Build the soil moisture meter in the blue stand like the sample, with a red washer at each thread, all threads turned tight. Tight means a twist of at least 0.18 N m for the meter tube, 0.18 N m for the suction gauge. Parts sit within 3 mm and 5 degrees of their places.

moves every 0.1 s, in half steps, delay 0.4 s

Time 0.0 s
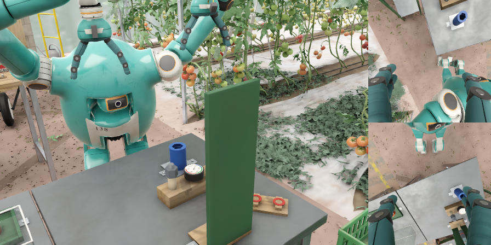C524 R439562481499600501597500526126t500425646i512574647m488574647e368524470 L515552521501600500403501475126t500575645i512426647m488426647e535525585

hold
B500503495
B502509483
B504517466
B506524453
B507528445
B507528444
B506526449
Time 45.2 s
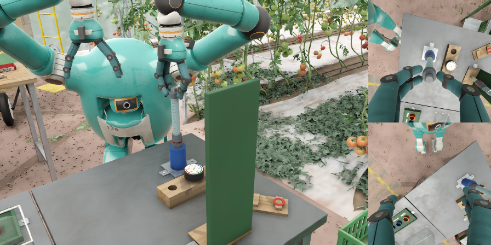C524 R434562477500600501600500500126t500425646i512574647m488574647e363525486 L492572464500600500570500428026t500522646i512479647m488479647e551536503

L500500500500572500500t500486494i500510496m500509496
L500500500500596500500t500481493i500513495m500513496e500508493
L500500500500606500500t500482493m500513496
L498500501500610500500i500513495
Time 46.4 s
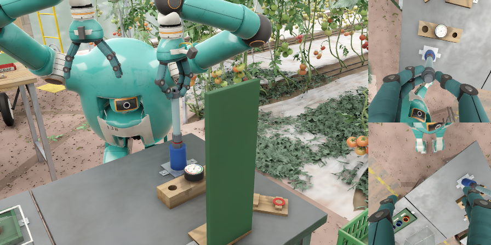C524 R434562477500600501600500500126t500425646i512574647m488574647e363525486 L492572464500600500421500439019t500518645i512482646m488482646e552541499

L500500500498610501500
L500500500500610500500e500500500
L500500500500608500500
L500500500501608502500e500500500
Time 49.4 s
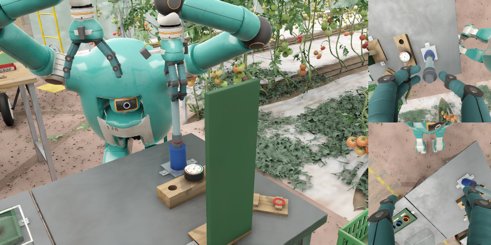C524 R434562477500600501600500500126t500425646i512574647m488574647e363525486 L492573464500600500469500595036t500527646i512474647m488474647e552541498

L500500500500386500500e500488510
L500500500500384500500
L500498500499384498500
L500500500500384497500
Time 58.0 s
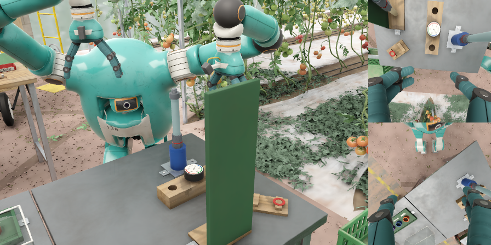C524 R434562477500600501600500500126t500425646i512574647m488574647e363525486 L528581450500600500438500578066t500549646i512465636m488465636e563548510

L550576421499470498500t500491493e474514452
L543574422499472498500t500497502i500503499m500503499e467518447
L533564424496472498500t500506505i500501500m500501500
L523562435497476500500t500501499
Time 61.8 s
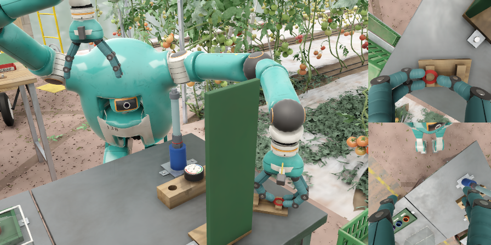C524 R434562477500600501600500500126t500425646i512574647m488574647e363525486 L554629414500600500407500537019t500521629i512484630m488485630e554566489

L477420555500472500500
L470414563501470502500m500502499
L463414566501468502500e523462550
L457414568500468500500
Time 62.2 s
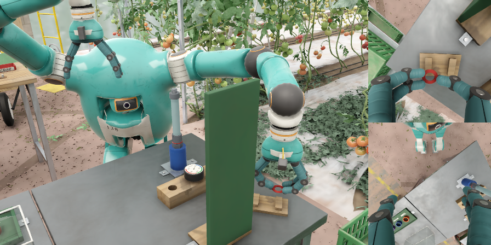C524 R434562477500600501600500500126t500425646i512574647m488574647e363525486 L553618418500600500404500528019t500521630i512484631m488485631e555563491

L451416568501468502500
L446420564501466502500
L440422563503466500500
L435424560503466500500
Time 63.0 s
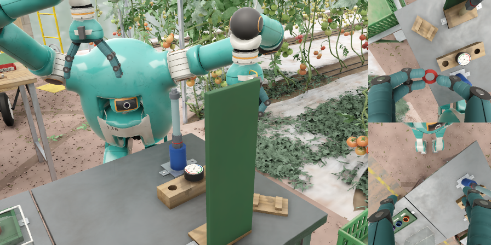C524 R434562477500600501600500500126t500425646i512574647m488574647e363525486 L533583446500600500402500480019t500521630i512484631m488485631e563550509

L406444539503468500500e462458476
L404454533501468502500e457460473
L410470521500470500500e455464474
L429496512500476500500
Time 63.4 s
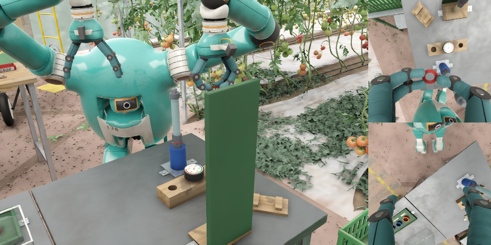C524 R434562477500600501600500500126t500425646i512574647m488574647e363525486 L516567457500600499410500457019t500521630i512484631m488485631e560543508

L453522508501480502500
L477530503501488502500
L493516500
hold
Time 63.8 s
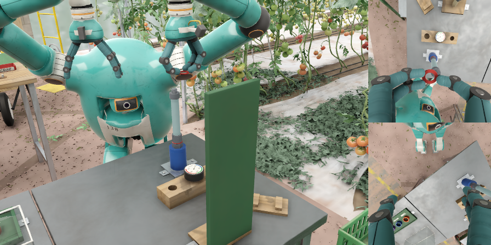C524 R434563477500600501600500500126t500425646i512574647m488574647e363525486 L496559463501600500422500438019t500521630i512484631m488485631e551535503

hold
hold
L501516502
L500532503500498500500
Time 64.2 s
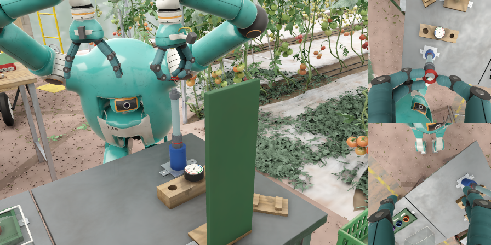C524 R434562477500600501600500500126t500425646i512574647m488574647e363525486 L492563464500600500426500432019t500521630i512484631m488485631e549534501

L500532503
L498526501
L500520500
L500516500
L500512500
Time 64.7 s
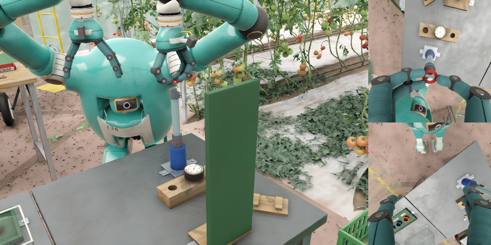C524 R434562477500600501600500500126t500425646i512574647m488574647e363525486 L492567464500600500427500432019t500521630i512484631m488485631e550536501

L500508500
hold
hold
hold
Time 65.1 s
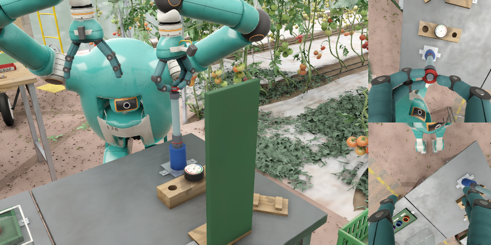C524 R434562477500600501600500500126t500425646i512574647m488574647e363525486 L491571465500600500427500432019t500521630i512484631m488485631e551537501

Lt500499501i500502500m500500502
Lt500509510i500490510m500487511
Lt500532518i500466518m500465518
Lt500547514i500453515m500453514
Lt500540506i500457506m500458505
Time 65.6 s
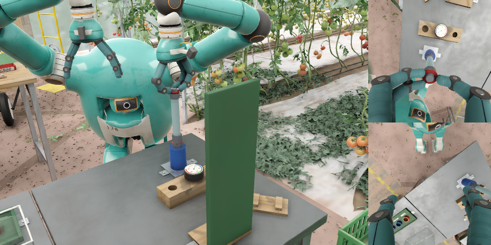C524 R434562477500600501600500500126t500425646i512574647m488574647e363525486 L491572465500600500427500432019t500521630i512484631m488485631e552538501

Lt500525499m500475499
Lt500512498i500488498
Li500492499m500492499
Lt500504499i500495499
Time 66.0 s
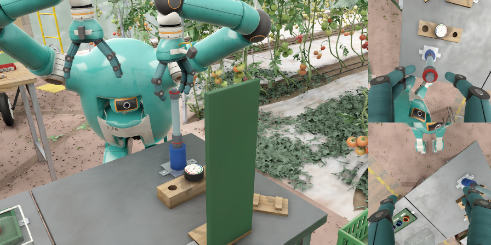C524 R434562477500600501600500500126t500425646i512574647m488574647e363525486 L491572465500600500427500432076t500548647i512456648m488456648e552538501

hold
L502488499500498500500t500491500i500509500m500509500
L505464496500494500500t500487500i500511500m500512500
L521456481500480500500i500511499m500510499
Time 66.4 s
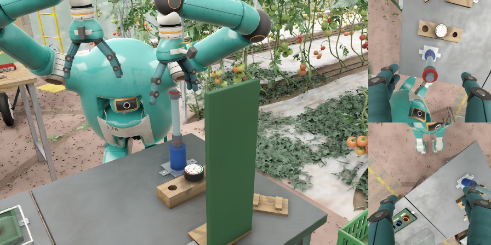C524 R434562477500600501600500500126t500425646i512574647m488574647e363525486 L491572465500600500427500432126t500574646i512429647m488430647e552538501

L547470456500460500500t500491499i500510499m500510499e500492507
L557496433500446500500t500493500i500510500m500511500
L550522417500438500500t500493500i500512500m500512500
L530552414499434498500t500494500i500512500m500512500
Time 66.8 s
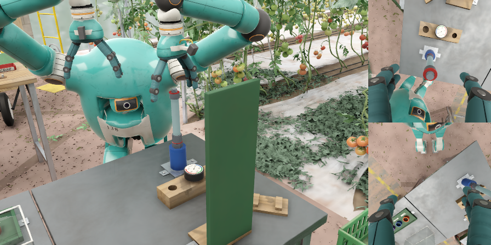C524 R434562477500600501600500500126t500425646i512574647m488574647e363525486 L492569464500600500428500430116t500568646i512434647m488435647e551537501

L511576426499432498500t500493500i500511500m500511500
L500592444499432498500t500493500i500505500m500505500
L495602461499434498500t500492500i500505500m500505500e499524483
L495602476499436498500t500491500i500504500e503520490
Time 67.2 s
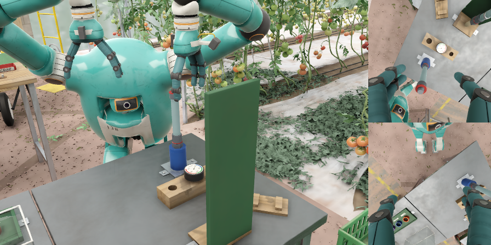C524 R434562478500600501600500500126t500425646i512574647m488574647e363525486 L502567451499600501459500409094t500558646i512447647m488447647e550537500

L496592488497440500500t500502500i500501500m500501500e506518495
L499580496497450500500t500499500i500504500m500505500
L500564500498466501500t500497500i500501500m500501500
L500542500500482500500m500501500
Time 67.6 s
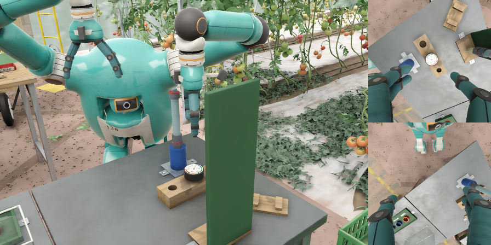C524 R434562477500600501600500500126t500425646i512574647m488574647e363525486 L503586438500600501509501400076t500550646i512456647m488456647e549542495

L500520500t500496500
Li500502500m500502500
Lt500495500i500505500m500505500
L500498500t500499500i500499500m500499500
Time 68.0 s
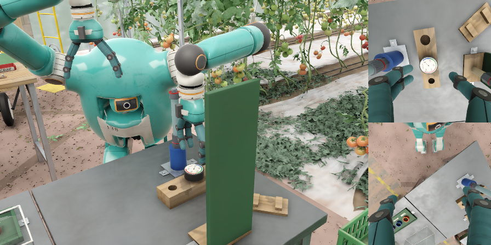C524 R434562477500600501600500500126t500425646i512574647m488574647e363525486 L503604436500600500544500410070t500547646i512460647m488460647e550546494

Li500498500m500498500
Lt500501500
Li500499500
L499498498
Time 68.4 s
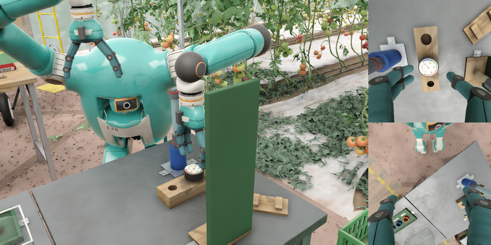C524 R434562477500600501600500500126t500425646i512574647m488574647e363525486 L503606436500600500547500412064t500542646i512461647m488461647e550547493

hold
hold
hold
L500520503
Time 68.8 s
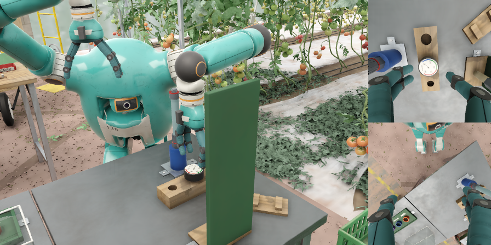C524 R434562477500600501600500500126t500425646i512574647m488574647e363525486 L503606436500600500547500412065t500542646i512460647m488460647e550547493

L499540506
L501546504
L501542502
L500534500
L500524500
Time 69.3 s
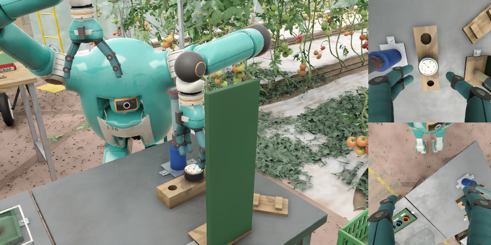C524 R434562477500600501600500500126t500425646i512574647m488574647e363525486 L502607436500600500546500411065t500542646i512460647m488460647e550547493

L500512500
hold
L500500500
hold
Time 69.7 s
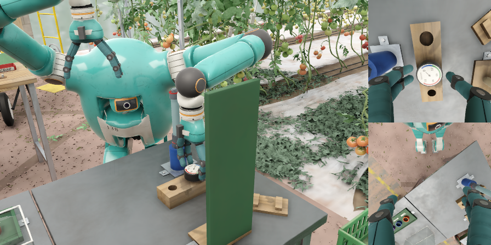C524 R434562477500600501600500500126t500425646i512574647m488574647e363525486 L503616437500600500547500412065t500542646i512460647m488460647e551550492

Lt500496500i500504500m500504500
Lt500495500i500505500m500505500
L499500498t500495500i500505500m500505500
Lt500495500i500505500m500505500
Lt500495500i500505500m500505500
Lt500495500i500505500m500505500
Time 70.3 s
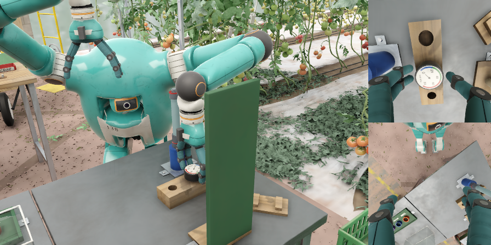C524 R434562477500600501600500500126t500425646i512574647m488574647e363525486 L503618437500600500547500412065t500541646i512460647m488460647e551551492

Lt500494500i500505500m500505500
Lt500499500i500501500m500505500
Lt500493498i500506499m500505499
Lt500485495i500511497m500510497
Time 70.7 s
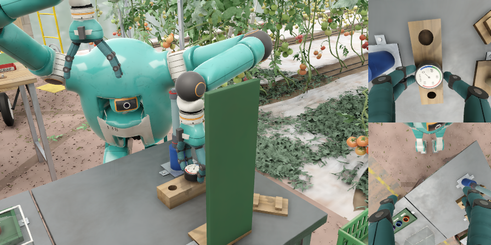C524 R434562477500600501600500500126t500425646i512574647m488574647e363525486 L502618436500600500547500412053t500536646i512465647m488465647e551551492

L500498500t500478493i500516496m500515496
L500482500t500480494
L500462500501498502500t500480494i500517496m500516496
L500438500501492502500e497476510
L500418500500484500500e493466510
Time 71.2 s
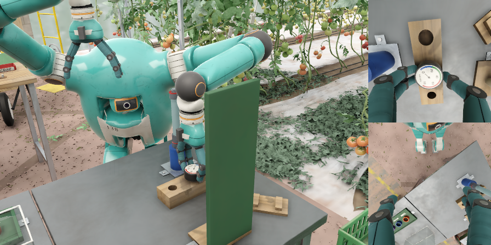C524 R434562477500600501600500500126t500425646i512574647m488574647e363525486 L502618436500600500547500412046t500531645i512468647m488469647e551551492

L496400505499466498500
L494386512500450500500
L492380519500440500500
L489378526502438499500
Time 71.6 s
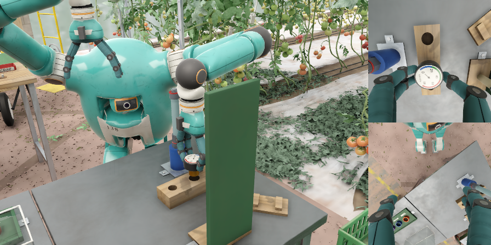C524 R434562477500600501600500500126t500425646i512574647m488574647e363525486 L502608437499600500550501414045t500531645i512469647m488469646e551548493

L487382533502436499500e479450519
L485384539500434500500e477448523
L479388549500434500500e481460517
L477396558500434500500e483466513
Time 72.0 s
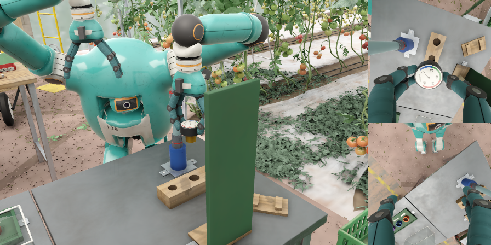C524 R434562477500600501600500500126t500425646i512574647m488574647e363524486 L501583440499600500579500439045t500531645i512469647m488469646e549540496

L474418565502438499500
L472444569503442500500
L477484555501452502500
L485518537500464500500
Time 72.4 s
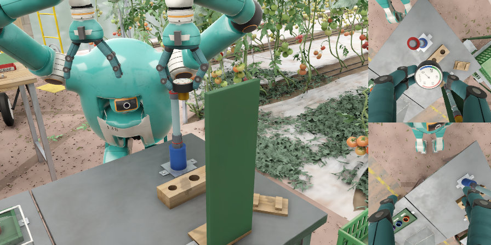C524 R434562477500600501600500500126t500425646i512574647m488574647e363525486 L497558450499600500599501483045t500531645i512469647m488469646e544530500

L493522518500482500500
hold
L500500500501500502500
hold
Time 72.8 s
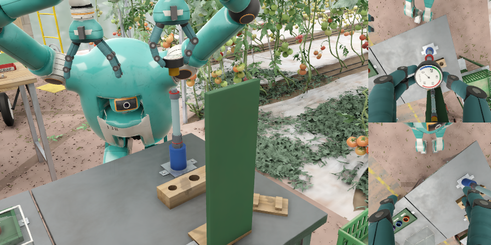C524 R434562478500600501600500500126t500425646i512574647m488574647e363525486 L492550463499600500597501522045t500531645i512469647m488469646e544525504

L502502499500498500500
L500512500500492500500e506514491
L500524500500488500500e510522487
L500528500
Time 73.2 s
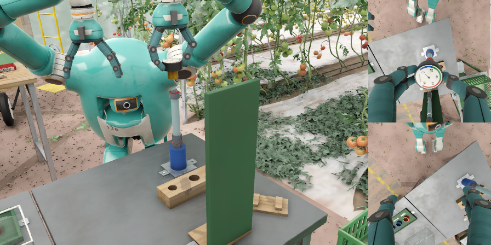C524 R434562477500600501600500500126t500425646i512574647m488574647e363525486 L492552464499600500596501527045t500531645i512469647m488469646e545525505

L501526502
L501520502
L500516500
L499512498
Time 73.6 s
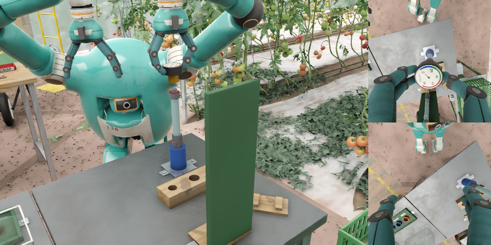C524 R434562477500600501600500500126t500425646i512574647m488574647e363525486 L492556464499600500594501533045t500531645i512469647m488469646e546528504

L500510500
hold
hold
hold
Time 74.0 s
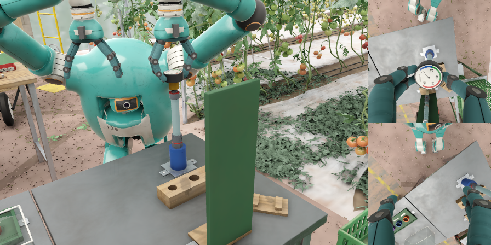C524 R434562477500600501600500500126t500425646i512574647m488574647e363525486 L492560464499600500594501533045t500531645i512469647m488469646e548530504

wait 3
L500502500
hold
hold
L500502500500526500500t500481495i500516496
L500502500500556500500
L500502500500586500500
L500502500500606500500
L500504500500614500500t500482496i500515497m500514497e501510492
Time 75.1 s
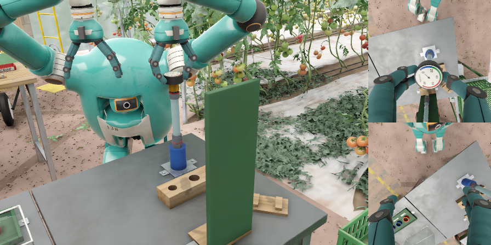C524 R434562477500600501600500500126t500425646i512574647m488574647e363525486 L492561464499600500594501533045t500531645i512469647m488469646e549530504

L500504500500616500500
L500502500500616500500
L500504500498616501500
L500504500498616501500e501512492
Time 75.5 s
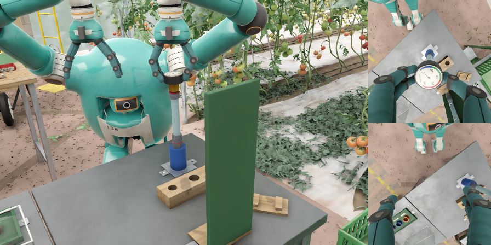C524 R434562477500600501600500500126t500425646i512574647m488574647e363525486 L492561464499600500597501475045t500531645i512469646m488469646e549533502

L500504500500616500500
L500504500500616500500
L500504500500616500500
L500504500500616500500e498510491
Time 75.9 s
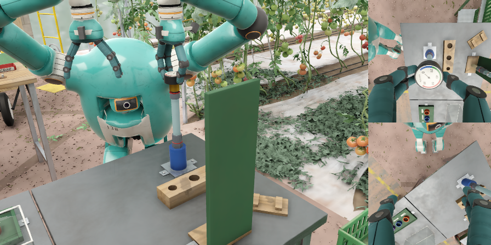C524 R434562477500600501600500500126t500425646i512574647m488574647e363525486 L492561464499600500543500409045t500531645i512469647m488469646e549536499

L500504500500616500500e500504497
L500504500500616500500e502502499
L500504500500616500500e502502499
L502504499500616500500e502500503
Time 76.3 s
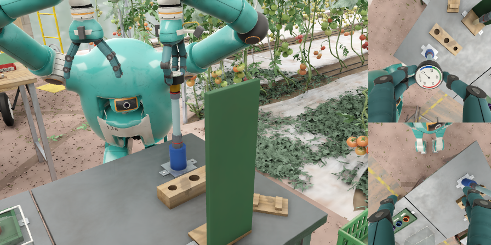C524 R434562477500600501600500500126t500425646i512574647m488574647e363525486 L492561464499600500468499405045t500531645i512469647m488469646e549539497

L502504499500616500500e501502502
L500504500501618502500e503504500
L500504500501616502500e502502499
L502504499498614501500e501500502
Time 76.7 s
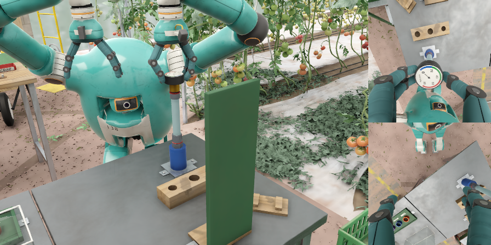C524 R434562478500600501600500500126t500425646i512574647m488574647e363524486 L492561464500600500404500473045t500531645i512469647m488469646e549539496

L500504500498614501500e501502502
L500504500500616500500e500500500
L499504498500618500500e503502500
L502504499498616501500e502502499
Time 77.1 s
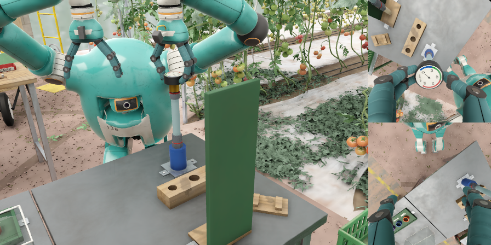C524 R434562478500600501600500500126t500425646i512574647m488574647e363524486 L492561464499600500418499557045t500531645i512469646m488469646e549539496

L500504500500616500500e503504500
L500504500500616500500e500500500
L499504498500610500500e500500500
L500504500500570500500
